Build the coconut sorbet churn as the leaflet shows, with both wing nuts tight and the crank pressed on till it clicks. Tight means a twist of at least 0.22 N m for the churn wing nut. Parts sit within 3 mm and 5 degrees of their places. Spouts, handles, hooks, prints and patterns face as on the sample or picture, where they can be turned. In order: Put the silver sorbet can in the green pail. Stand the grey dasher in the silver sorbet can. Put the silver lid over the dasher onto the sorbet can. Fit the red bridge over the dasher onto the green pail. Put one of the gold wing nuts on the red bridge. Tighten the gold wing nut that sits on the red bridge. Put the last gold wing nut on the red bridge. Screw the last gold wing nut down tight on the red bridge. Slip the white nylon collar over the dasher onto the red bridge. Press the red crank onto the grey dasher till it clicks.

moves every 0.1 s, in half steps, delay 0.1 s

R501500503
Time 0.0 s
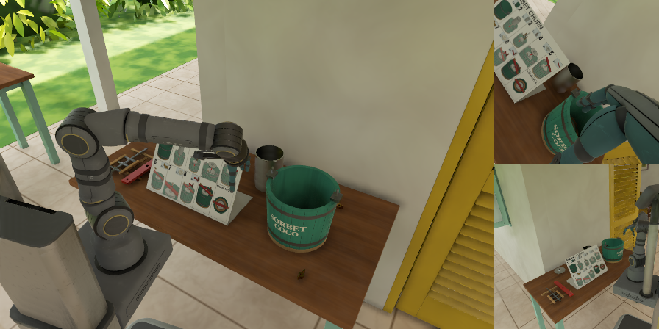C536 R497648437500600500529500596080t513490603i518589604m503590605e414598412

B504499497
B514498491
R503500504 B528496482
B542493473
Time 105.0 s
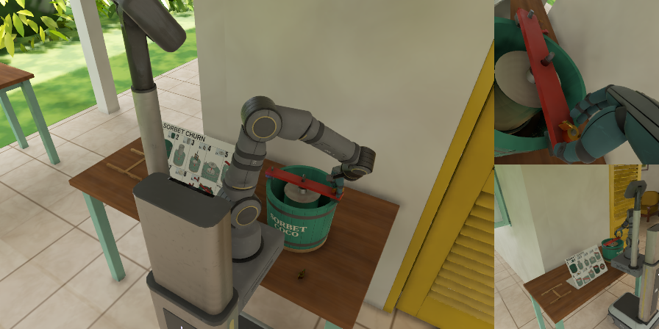C536 R574683469500600499495501600035t513515605i518563605m504563605e511600433

R501500503500546500500t500503500i500497500m500497500
R502498501500554500500t499502500i500497500
R501498503500562500500t499500500i500499500m500500501
R501500503500566500500t501519494i499488496m500495498
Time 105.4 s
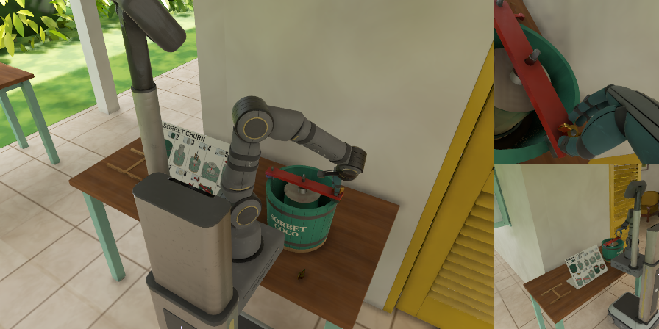C536 R574683469500600499520501598025t513521604i518558605m504560605e505599431

R501500503501570498500t500499500i500500501m500498500
R503500504500572500500i500503501
R503500506500572500500t500491502i501507502
R503500506500572500500
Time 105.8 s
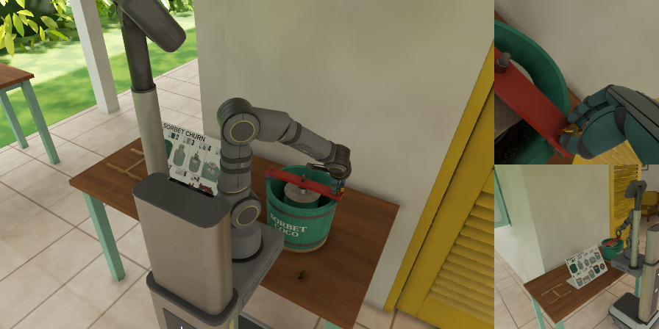C536 R574683469500600499556501583021t513523604i517556605m504558605e497598427

R503498504501572498500t500498500
R503498504501572498500
R504498505501572498500t501501500
R504498505501572498500
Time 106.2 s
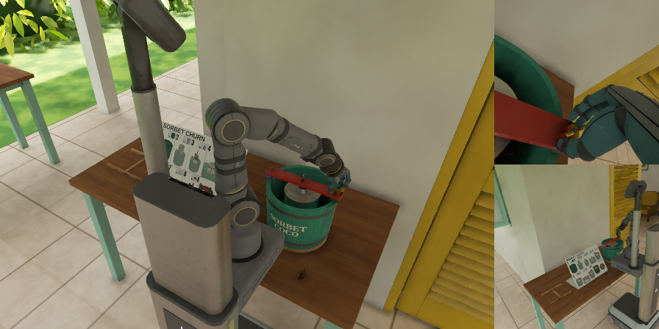C536 R574683470500600499584501554026t512519604i518558605m504559605e491598427

R505500503500572500500
R505500503500572500500t501502500
R505500503500572500500e481510565
R505500503501574498500m499498500
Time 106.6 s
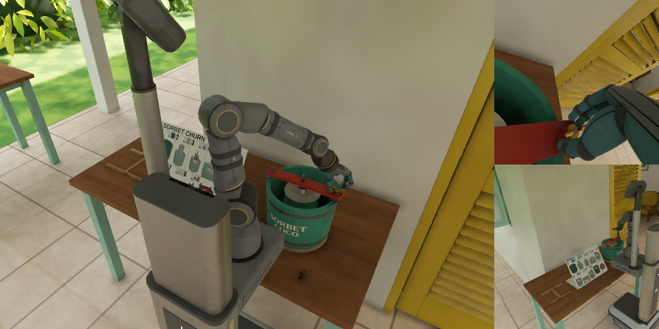C536 R575683470500600499598500517026t512519605i518558605m504559605e487599435

R505500503501574498500t502502500
R505500503500574500500t502503500
R504500500502572501500
R504500500502572501500t503504500
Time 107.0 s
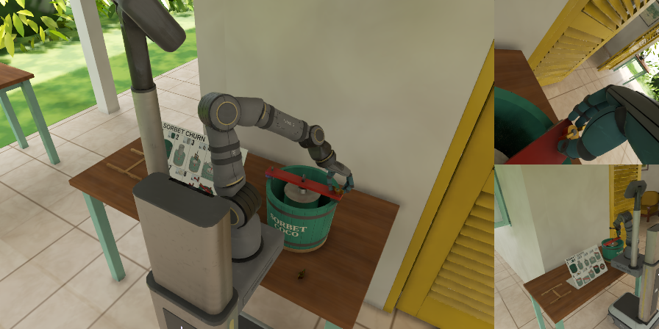C536 R576683470500600499597500477027t511519605i518558605m503559606e485601445

R505500498500572500500t504504500
R505500498500572500500t504504499m500498499
R505502498500562500500
R503502499500552500500
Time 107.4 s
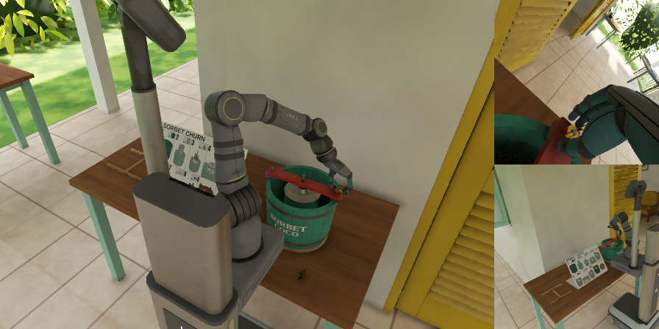C536 R576683470500600500580500440026t512519605i518558605m503559606e488603453

R503500499500542500500m500498499
R503500499500538500500t505505499
R504500497500536500500m500497499
R504500497500536500500
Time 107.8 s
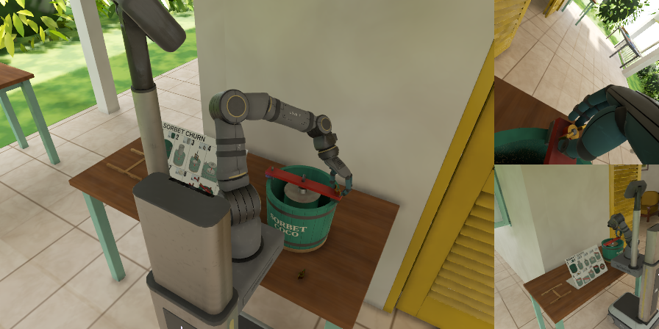C536 R577683470500600500564500423027t511519604i518558605m504559605e490607461

R504500497500530500500t506506499
R503500499500522500500
R503500499500516500500m499496499
R503500499500514500500t508507499
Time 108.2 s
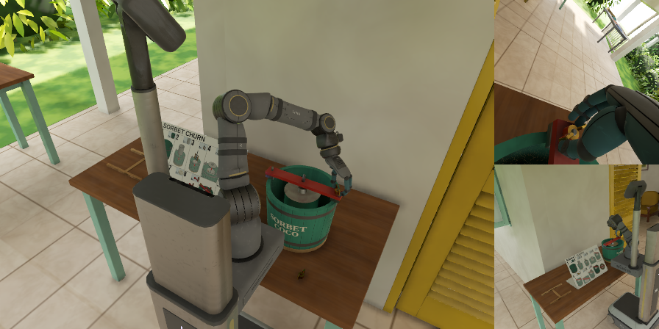C536 R577683470500600500551500414027t510519604i518558605m504559605e492609466

R503500499500514500500
R503500499502514501500t509508499
R503500499502512501500
R501500498500514500500m499495499
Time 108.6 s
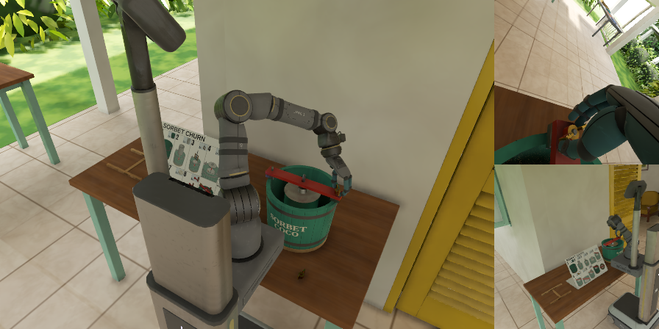C536 R577683470500600500545500411027t510519604i518558605m504559605e492611467

R501500498500514500500t510509499
R502500501500500500500
Rt511509499
Rt511509499
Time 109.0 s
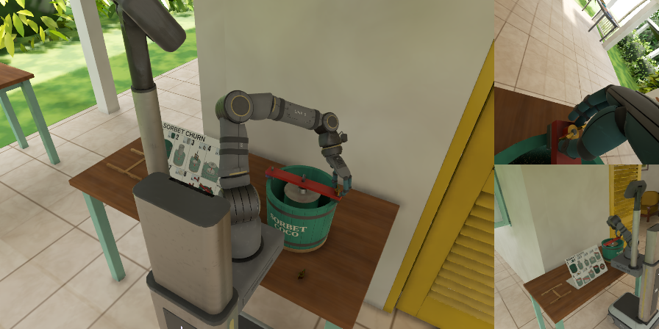C536 R577683470500600500542500409027t511519605i518558605m504559605e493611469

R503500499t511509498m499494499
hold
hold
R503500499500492500500t511503499i500506500m498501499
R502498501500478500500t511499499i500509500m498505499
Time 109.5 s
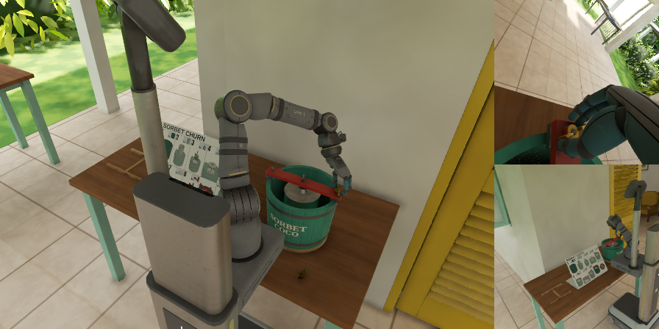C536 R577683470500600500544500410026t512519605i518558605m504559606e493611468

R502498501500466500500t511497499m498507499
R502496501500458500500t510497499m499507499
R500496500500456500500t502497499m500504500
R499492502500458500500t493496500m501502500
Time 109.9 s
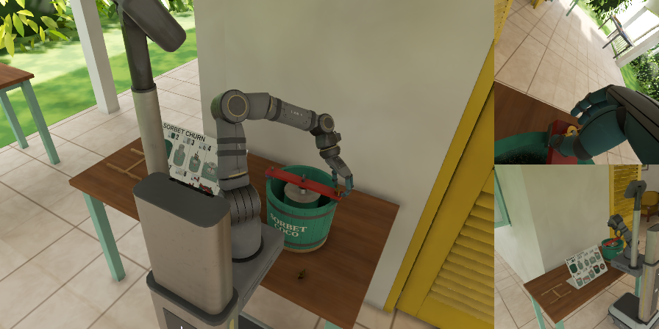C536 R577682470500600500560500420038t523516604i518567605m502566605e490609464

R499478502500470500500t491496501m502501501
R501462503500482500500t492497501e494482460
R502452501
R502450501
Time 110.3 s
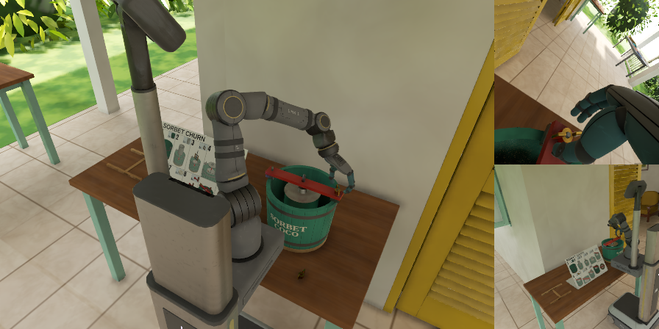C536 R577678470500600500572500431043t514512605i518567605m504568605e488605457

R503462499
hold
hold
R500498500
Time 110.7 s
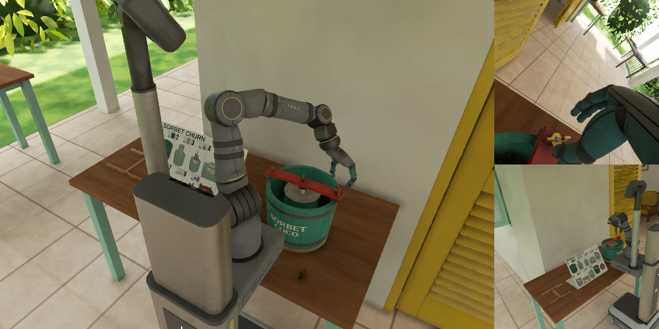C536 R577673470500600500573500431043t513511605i518567605m504568606e488604454

hold
hold
hold
B499501500
B494506500
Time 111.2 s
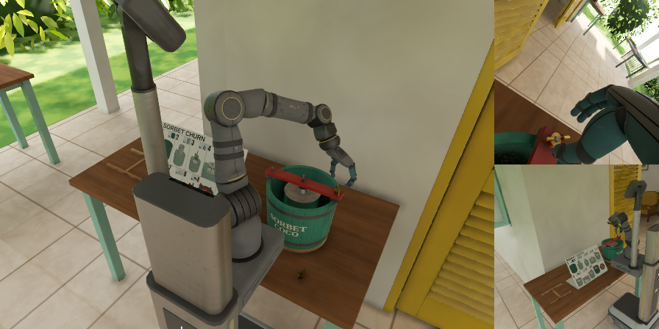C536 R577672470500600500573500431043t513511605i518567605m504568606e487604454

B485515499
B474526499
B466534499
B460540499
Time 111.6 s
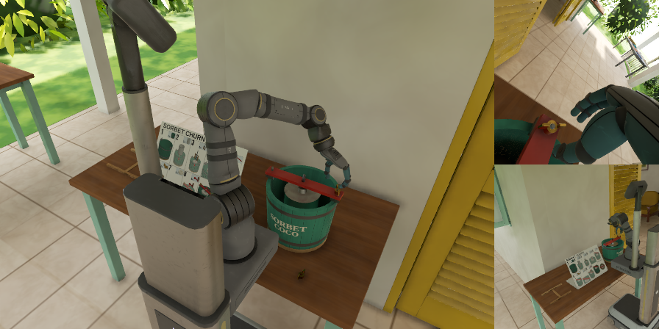C536 R570673468500600500573500431043t513511605i518567605m504568606e480604452

B456544498
B454546498
B455545498
B458542498
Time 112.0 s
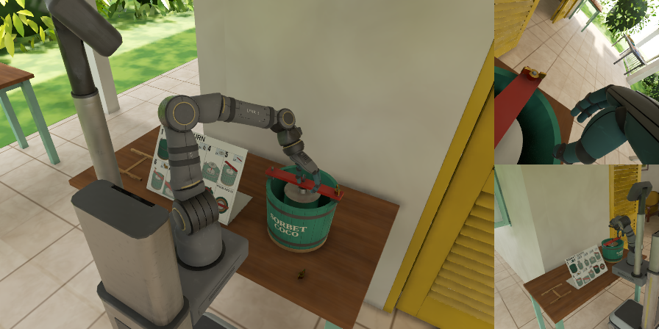C536 R545673461500600500572500431043t513511605i518567605m504568606e456604445

B464537498
B471529499
B480520500
B490510500
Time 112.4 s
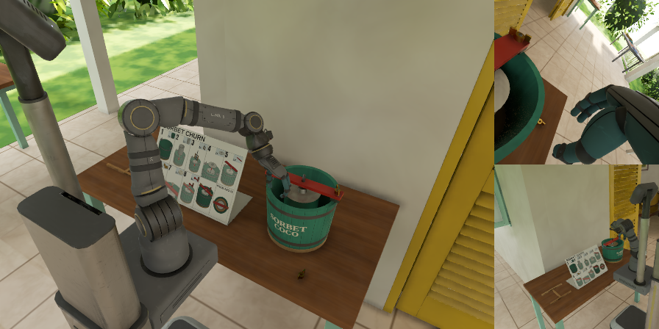C536 R523672455500600500572500431043t513511605i518567605m504568606e435604440

hold
hold
hold
hold
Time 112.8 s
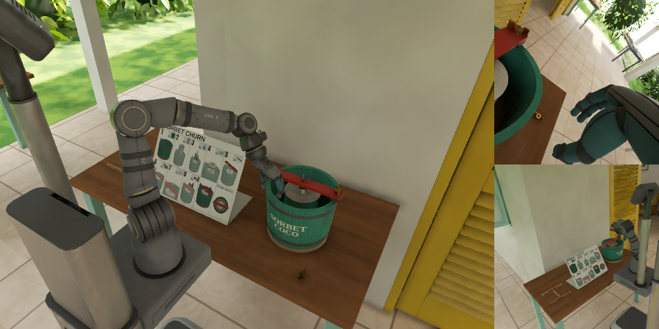C536 R521673454500600500572500431043t513511605i518567605m504568606e431604439

hold
hold
R511514492500482500500
R521528482500464500500
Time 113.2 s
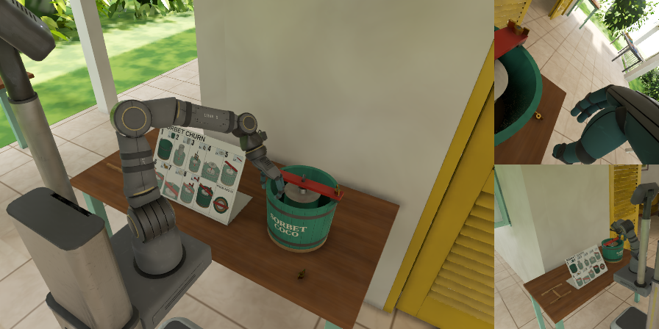C536 R521673454500600500572500431043t513511605i518567605m504568606e431604439

R530542473500442500500
R535548469500430500500
R535550469500422500500
R534550471500420500500
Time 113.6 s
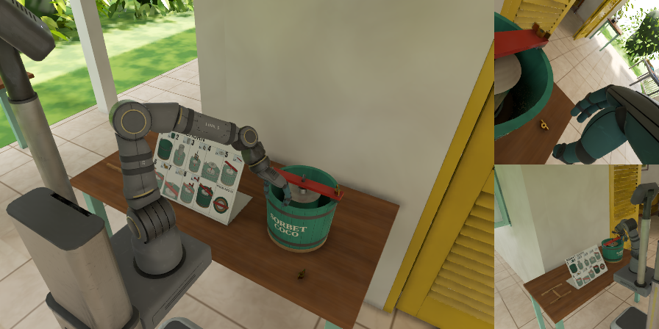C536 R525679450500600500590500456043t513511605i518567605m504568606e433601434

R530548473500418500500
R529544475500420500500
R525536479500428500500
R522530480500438500500
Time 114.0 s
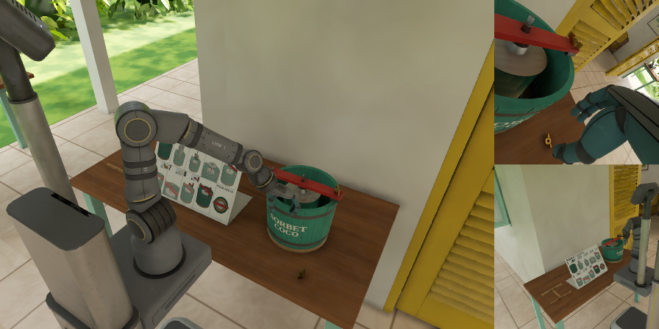C536 R530686446499600500600501501043t513511605i518567605m504568606e439599424

R519528481500446500500
R518526483498448499500
R518526483499448497500
R519524485499448497500
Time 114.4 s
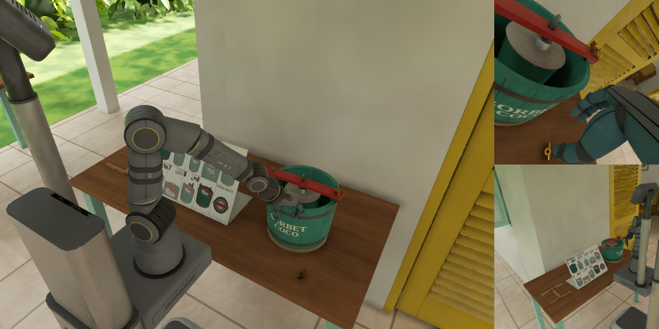C536 R533691443499600500595501531043t513511605i518567605m504568606e447599417

R520526484501442498500
R523528483501432498500
R526534482501424498500
R527536480501420498500
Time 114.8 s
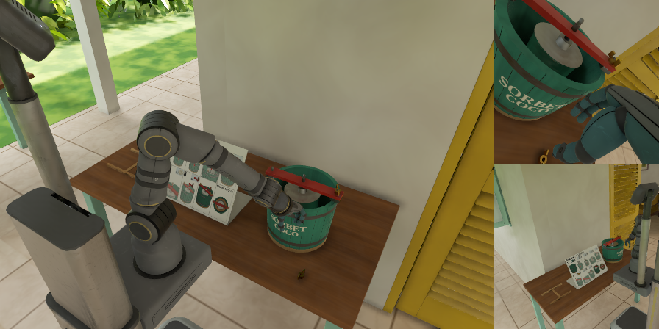C536 R536696440499600500579501561043t513511605i518567605m504568606e455600413

R525540479501418498500
R524540481501418498500
R522542480500418500500
R521544482500418500500
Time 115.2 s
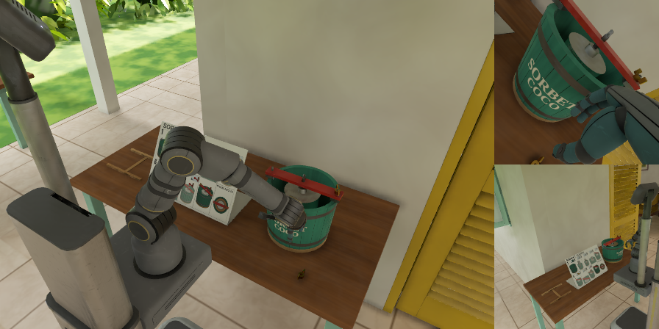C536 R540702437500600500544500590043t513511605i518567605m504568606e469605406

R519546481500418500500
R518548483500418500500
R518548483500420500500
R517552484498420499500
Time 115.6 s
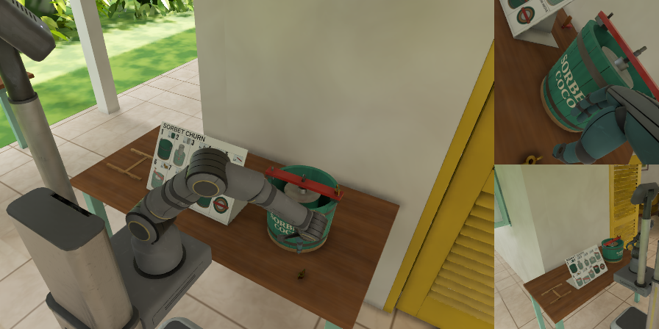C536 R543709434500600500499500600043t513511605i518567605m504568606e482615400

R517556484498420499500
R517560486500420500500
R515564490500420500500
R511570492500420500500
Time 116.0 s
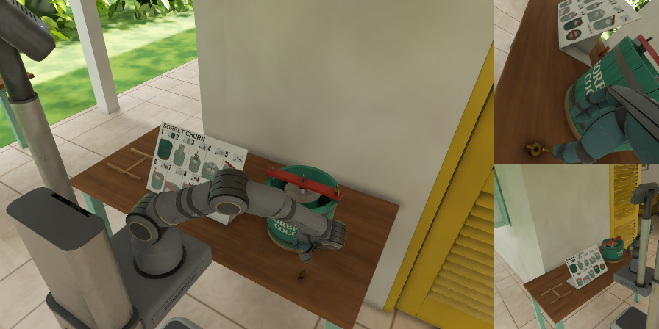C536 R546719431500600500455500589043t513511605i518567605m504568606e494628400

R507570495498432499500
R504564497498454499500
R501548498500474500500
hold
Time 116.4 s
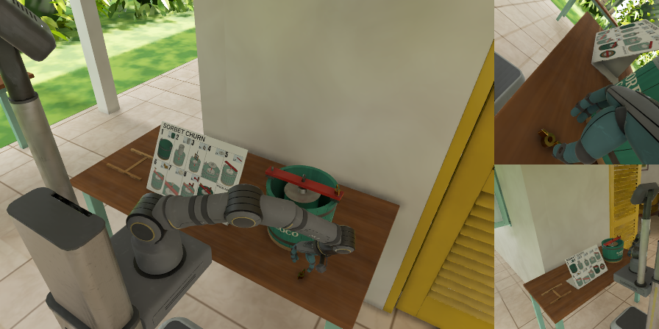C536 R547730430500600500427500568043t513511605i518567605m504568606e501642404

hold
hold
hold
R501512503t500504500i500497500m500496500
R501526503498500499500t500505500i500495500m500495500
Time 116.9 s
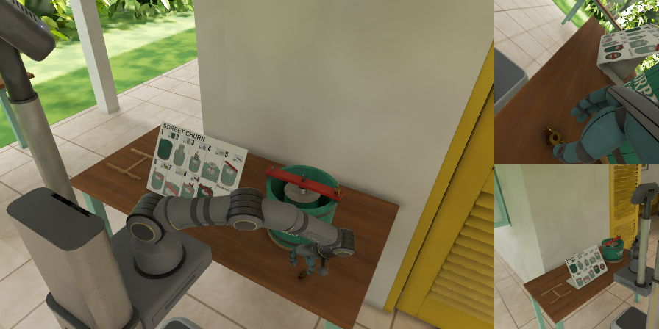C536 R547732430500600500425499566043t513511605i518567605m504568606e503646405

R501542503t500505500i500495500m500495500
R500548500t500505500i500495500m500494500
R500542500t499504500i500495500m500494500
R500534500t499504500i500495500m500494500
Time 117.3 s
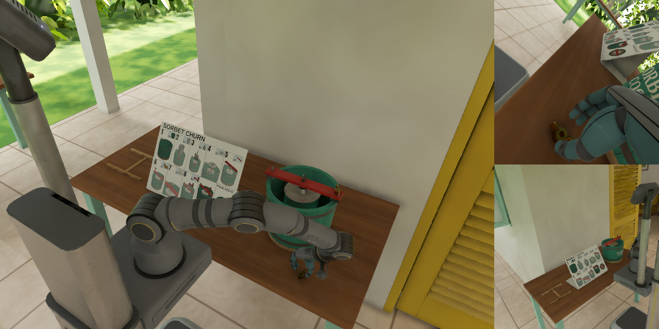C536 R547737430500600500425500566033t513517605i518562605m504562606e504649405

Rt500505500i500495500m500494500
Rt500505500i500495500m500494500
Rt500505500i500495500m500494500
Rt500505500i500494500m500494500
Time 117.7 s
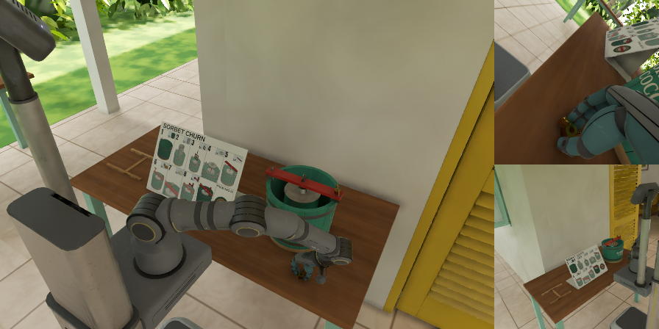C536 R547742430500600500424500566021t513522605i518556605m504554606e504652406

R499500502t500505500i500494500m500494500
Rt500501500i500494500m500499500
Rt500503499i500497500m500498499
Rt500508497i499497498m500497498
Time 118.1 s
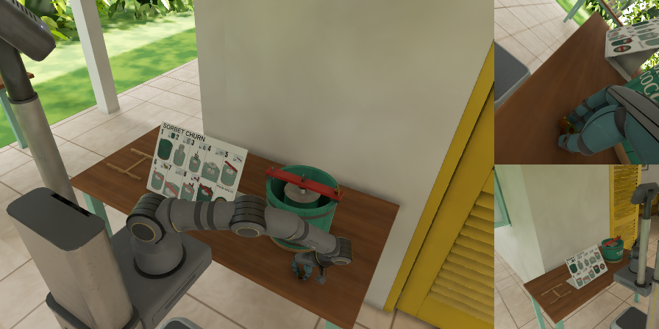C536 R547742430500600500425500566013t513524605i518550606m504550606e504652406

Rt501513497i499495498m500495498
Rt501513497i499495498
hold
Rt501511497i500494498m500495498
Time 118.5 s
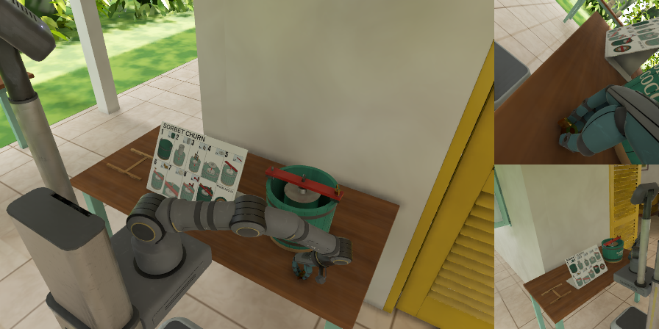C536 R547742430500600500425500566011t513526605i518550605m504550606e504652406

hold
hold
R500478500500502500500
R500452500500504500500
R500414500500510500500
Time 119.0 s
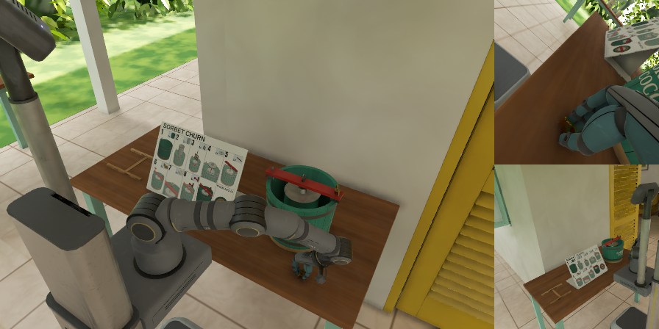C536 R547741430500600500425500566011t513526605i518550605m503550606e504652406

R501384503500516500500
R498360508500524500500
R494346515500528500500
R489342528500532500500t500512496i499493497m500494497
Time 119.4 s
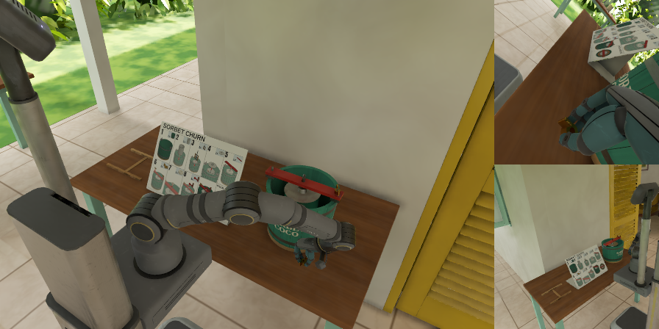C536 R547722431500600500431501573011t513526605i518550605m503550606e500640404

R485344540500534500500t500513496
R479354559499536502500t500514495i499492497m501493497
R474364579501538503500
R466378597501538503500
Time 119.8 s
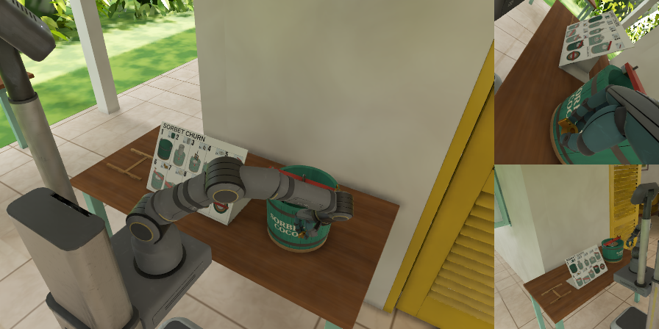C536 R545697438501600499447501585010t513526605i517549605m503550606e491623404

R460392612502540501500
R457410627502538501500
R453426634502540501500
R451440642502538501500t500510497i500495498m500495498
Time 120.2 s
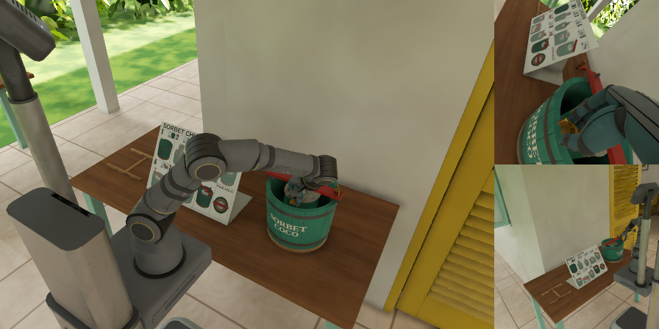C536 R539680456500600499467501594011t513526604i517549605m504550606e480612410

R449452645500536500500t500511497
R449462650500534500500
R449474650500532500500
R453496638502528501500t501513496i500494498m500494497
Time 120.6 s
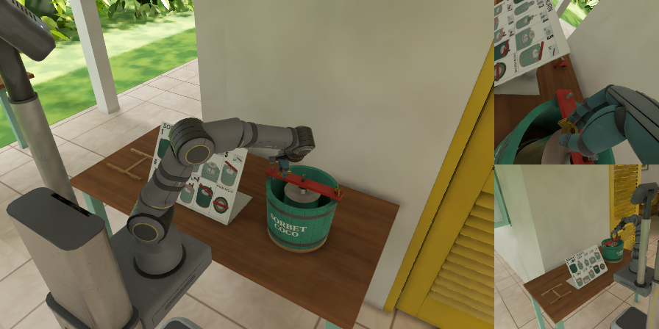C536 R530672479500600499486501599011t512526604i518549605m504550606e472606417

R459518619503524499500t501514496i500493498
R473536581503516499500t501515495m500493497
R485542544
R494532515
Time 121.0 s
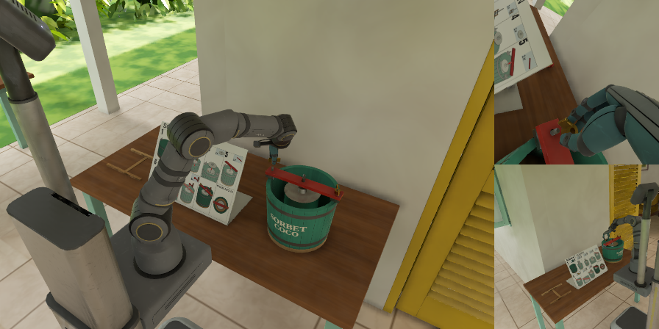C536 R524675498500600500499500600010t512526604i518549605m503550606e470606423

R500518504t500510497i499495498m501494497
R500506500500500500500
hold
R500500500m500495498
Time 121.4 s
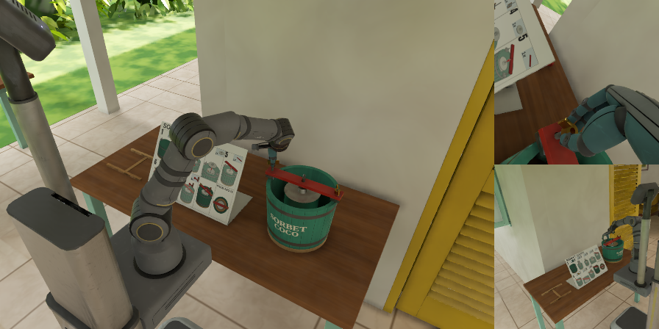C536 R524678499500600500500500600011t512526604i518549605m504550606e471607424

hold
R500502500
R499506502498500499500
R499508502
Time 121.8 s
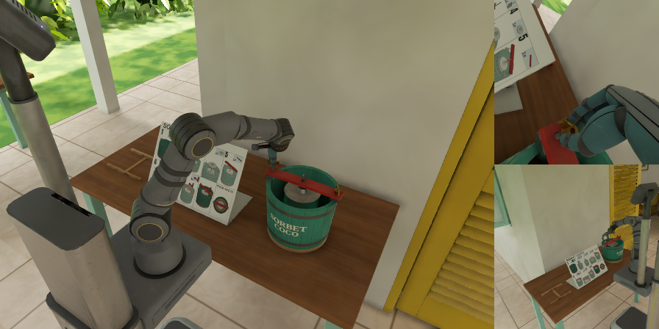C536 R524678499500600500500500600011t512526604i518549605m503550606e471607424

R499510502
R500512500
R500512500
R500512500
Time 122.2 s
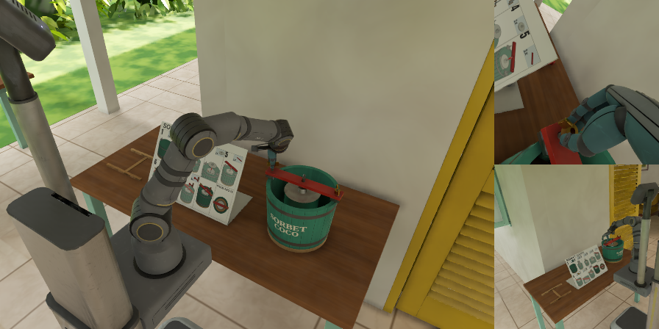C536 R523680499500600499500501600011t512526604i518549605m503550606e471607424

R500512500
R500512500
R500512500
R500510500
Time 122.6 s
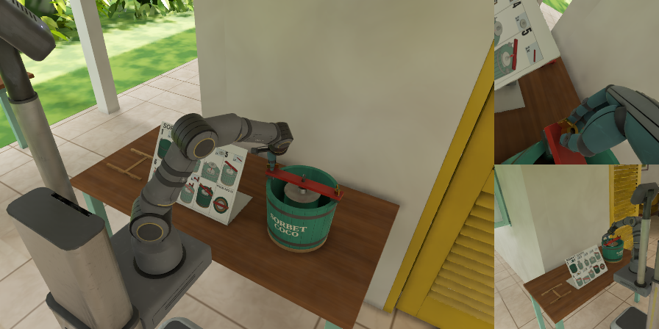C536 R523682499500600499500501600011t512526604i518549605m503550606e472607424

hold
R500500500t502512497m500494498
Rt502513496i499494498
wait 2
R502500501
hold
Rt501512497i500494498
Rt500505499i500497499m500497499
R502498501t500499500i500501500m500501500
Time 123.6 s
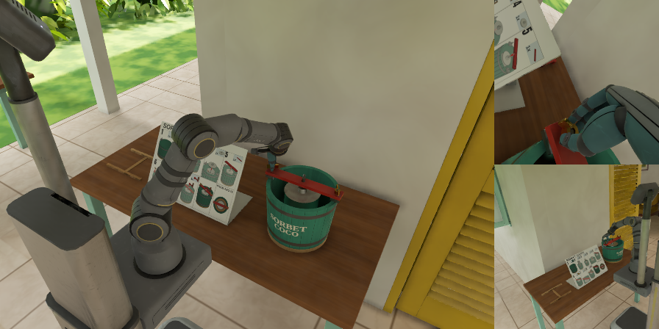C536 R523682499500600499500501600012t512525605i518549605m503550606e472607424

hold
R500498500t500499500i500502500m500502500
R502496501t500499500i500502500m500503500
R503492504t500497500i500504500m500504500
R503490506t500491499i500510500m500511499
R505490507502500501500t500487499i500515500m500515499
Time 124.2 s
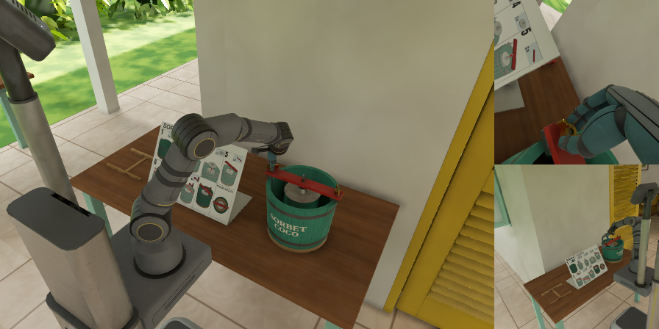C536 R524681499500600499500501600019t512522605i518553605m503554606e472607424

R492492511t500489500i500514500m500513500
R474496518
R465498531
R469500545
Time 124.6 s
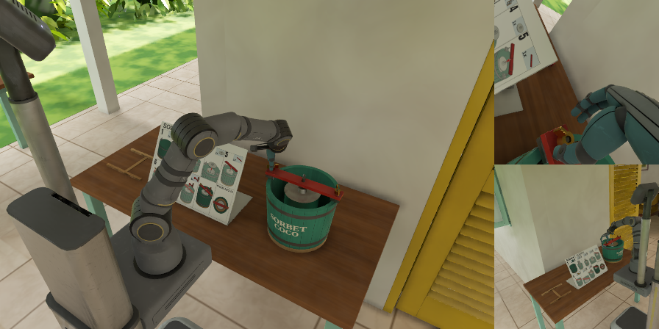C536 R522680501500600500500500600045t512510604i518568605m503568606e472607424

R490500553
R512500554
R532500542t501503500
R547500527t501505500
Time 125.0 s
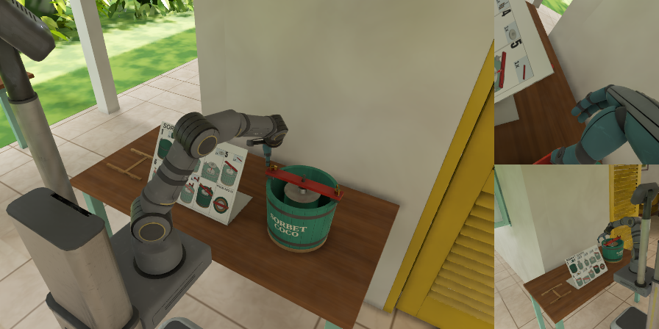C536 R520680509500600500500500600050t513506605i518569605m503569606e473608428

R553500503t500506500
R552502480t498506500
R537502461
R518502449t496501499
